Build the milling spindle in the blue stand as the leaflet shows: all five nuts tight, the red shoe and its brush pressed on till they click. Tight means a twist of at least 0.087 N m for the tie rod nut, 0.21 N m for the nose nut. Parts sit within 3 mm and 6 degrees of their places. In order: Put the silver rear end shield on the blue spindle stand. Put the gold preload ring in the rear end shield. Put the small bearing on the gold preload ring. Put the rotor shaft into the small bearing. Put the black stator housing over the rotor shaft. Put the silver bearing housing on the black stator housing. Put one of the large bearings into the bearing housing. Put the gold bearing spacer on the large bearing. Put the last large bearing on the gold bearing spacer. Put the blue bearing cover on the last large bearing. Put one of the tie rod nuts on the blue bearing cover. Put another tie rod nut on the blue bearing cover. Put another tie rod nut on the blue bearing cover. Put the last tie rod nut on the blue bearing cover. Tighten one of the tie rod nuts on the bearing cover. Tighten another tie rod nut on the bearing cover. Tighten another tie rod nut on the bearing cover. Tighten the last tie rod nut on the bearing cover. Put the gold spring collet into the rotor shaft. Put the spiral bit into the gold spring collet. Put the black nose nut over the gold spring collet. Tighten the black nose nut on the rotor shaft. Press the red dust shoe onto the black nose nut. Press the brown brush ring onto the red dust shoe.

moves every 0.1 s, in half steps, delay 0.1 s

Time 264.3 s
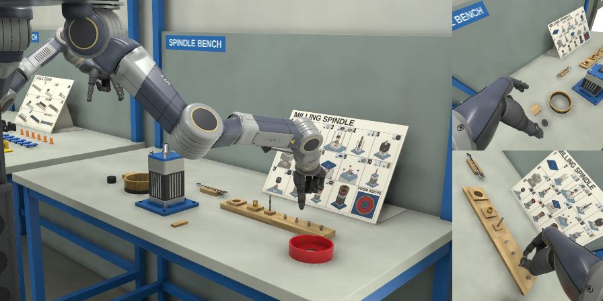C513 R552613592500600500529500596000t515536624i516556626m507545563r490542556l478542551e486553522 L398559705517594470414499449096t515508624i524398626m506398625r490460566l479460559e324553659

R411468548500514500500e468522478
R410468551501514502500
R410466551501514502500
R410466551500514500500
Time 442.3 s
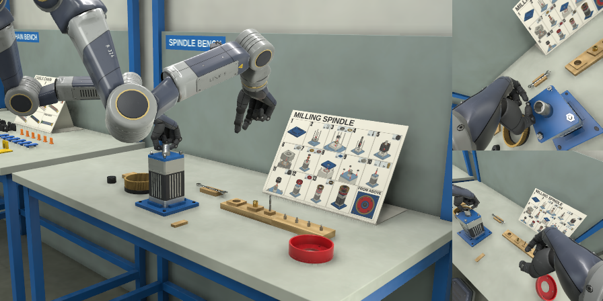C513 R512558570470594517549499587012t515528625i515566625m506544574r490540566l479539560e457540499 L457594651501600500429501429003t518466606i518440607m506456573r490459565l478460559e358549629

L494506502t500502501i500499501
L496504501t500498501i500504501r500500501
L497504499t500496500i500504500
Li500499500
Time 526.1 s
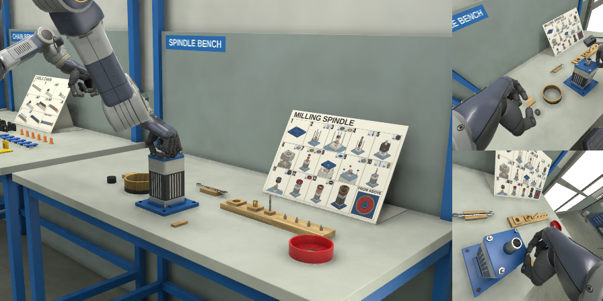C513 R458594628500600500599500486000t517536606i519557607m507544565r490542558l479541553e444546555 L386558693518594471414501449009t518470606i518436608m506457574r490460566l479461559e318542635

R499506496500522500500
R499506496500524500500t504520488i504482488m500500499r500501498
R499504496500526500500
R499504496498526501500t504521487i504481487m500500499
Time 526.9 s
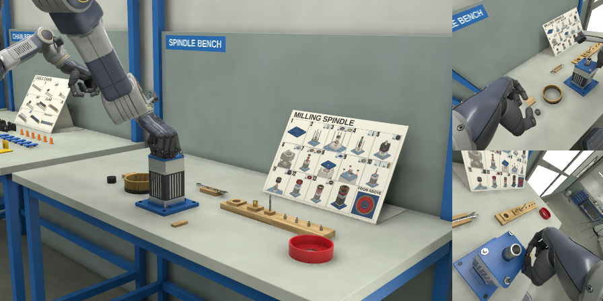C513 R457594628500600500589500455000t516536606i519557608m507545564r490543556l478541552e442542563 L386558693518594471414501449009t518470606i518436608m506457574r490460566l479461559e318542635

hold
Rt505516490i503484490m500500499l500500499
Rt502506497i501494497l500500499
R499504496t500499500i500501500m500500501l500500501
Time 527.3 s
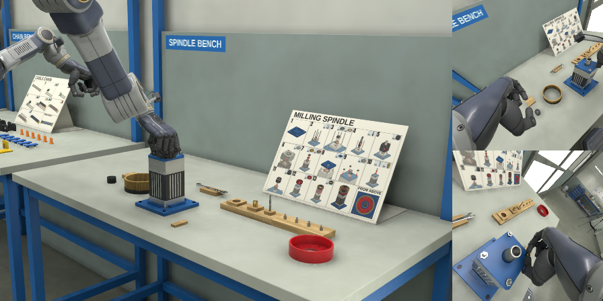C513 R457594628500600500588500453000t516536606i519557608m507545563r490543556l478541552e442542564 L386558693518594471414501449009t518470606i518436608m506457574r490460566l479461559e318542635

Rt500498500i500502500m500500501l500500501
Rt500496500i500504500
Rt500495501i499505501
R500502496t501494501i499507501m500499504r500498503l501500502
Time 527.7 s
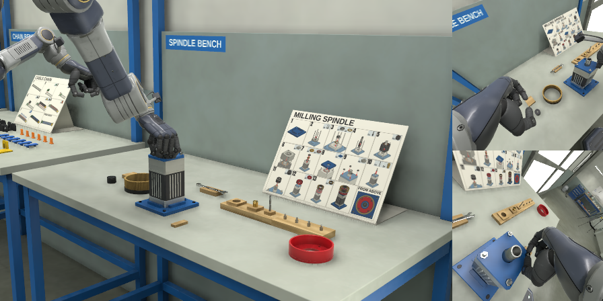C513 R457595629499600500588500453003t516534606i519559607m507545564r490543556l478541552e442542564 L386558693518594471414501449009t518470606i518436608m506457574r490460566l479461559e318542635

Rt502495501m500499507r500499503l501497503
Rt502496501i498506501m500499507r500498507l501499503
R499496496t502497501i499501501m500500506r500500504
R499490496i500499500r500500504l500500502
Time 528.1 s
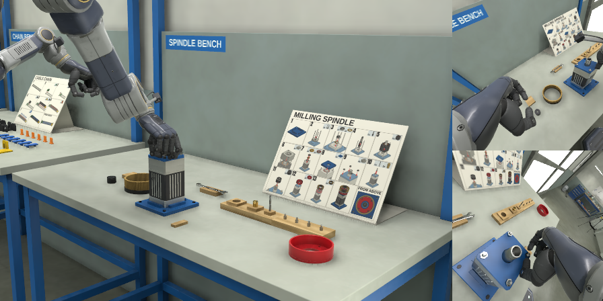C513 R457595628499600500588500453011t517529606i517566608m507543571r490541561l478539555e442542564 L386558693518594471414501449009t518470606i518436608m506457574r490460566l479461559e318542635

Rt501500501r500500502
Rt500502500m499500501r500500502l500500502
Rr500500502
Rt499502499l501500502
R501494497r500499501
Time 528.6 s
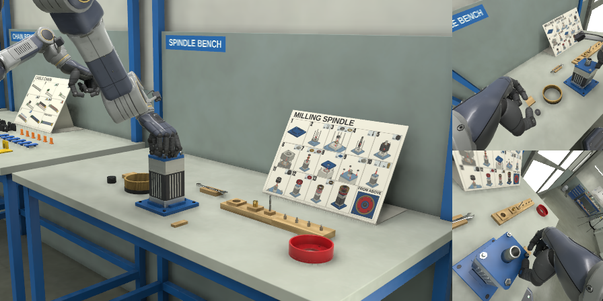C513 R457594628499600500588500452010t518529607i518564608m506544574r490541565l478540557e442542564 L386558693518594471414501449009t518470606i518436608m506457574r490460566l479461559e318542635

R501474497500496500500r500499501
R502456499500490500500l500500501
R503462501500476500500t500502499i500497499r500500499
R505476502500462500500t500500501i499500500r500499500
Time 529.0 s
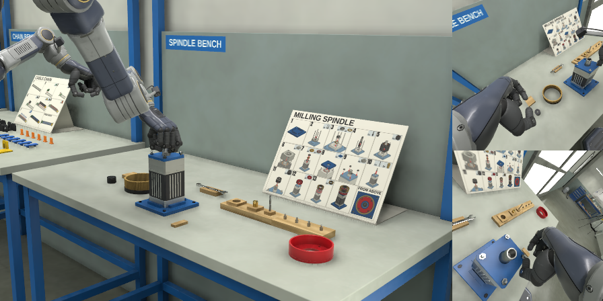C513 R457587629499600500591500458009t517530606i518564608m506544574r490540566l479539559e443542562 L386558693518594471414501449009t518470606i518436608m506457574r490460566l479461559e318542635

R505488502500452500500t500503499i500497499r500500499e520510469
R506494504502448499500t500499500i500500501r500500501e520510463
R508498504502446499500t500502499i500497499r500501500
R508496504500446500500t500499501i500500501r500500501
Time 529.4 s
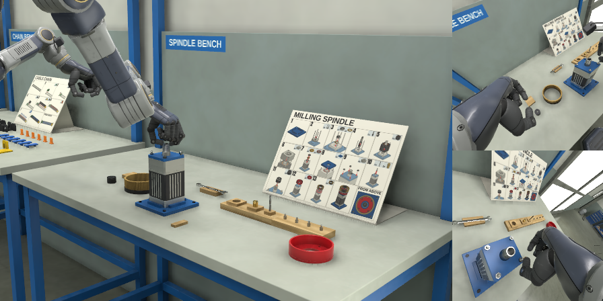C513 R459585630500600500600500493007t517532606i518563608m506543574r490540566l478539559e447545554 L386558693518594471414501449009t518470606i518436608m506457574r490460566l479461559e318541635

R506496504500448500500
R507496506502448499500
R506496504502446499500
R508496504501446502500e512506459
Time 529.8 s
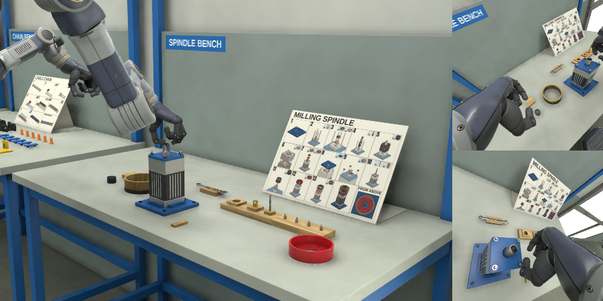C513 R460585632500600499594500533007t517531606i518563608m506543574r490540566l478539559e448548545 L386558693518594471414501449009t518470606i518436608m506457574r490460566l479461559e318542635

R508496504501448502500
R508496504500448500500
R506496504502446499500
R508496505502446499500
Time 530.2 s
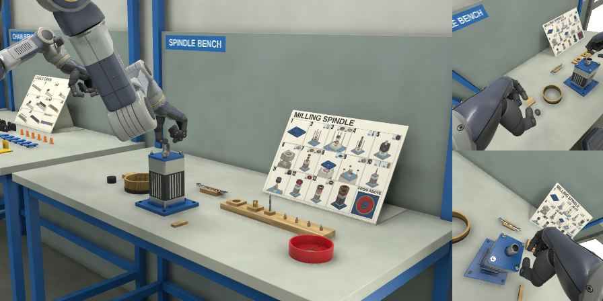C513 R462584633500600499574501568007t517531606i518563608m506543574r490540566l478539559e450548537 L386558693518594471414501449009t518470606i518436608m506457574r490460566l479461559e318542635

R508496504500446500500e522492479
R508496504501448502500
R508496504501448502500
R508496504500446500500
